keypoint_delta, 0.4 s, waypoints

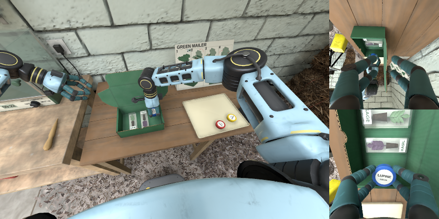R -61 500 349, 1 100 -1, -23 1 97, 33, tips 19 -24 131, 19 25 131, -19 26 131, -19 -25 131. L -358 361 362, 69 70 17, -23 0 97, 30, tips 18 23 131, 19 -23 131, -19 -23 131, -19 23 131. Base. Head -12 54. Camera 592, 0 81 59, 100 0 0

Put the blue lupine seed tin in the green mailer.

R499568501495501515502500487t499510498i500483495m500483495r500516495 L500500500500500505502500496i500500500m500500500r500500500 B500500500
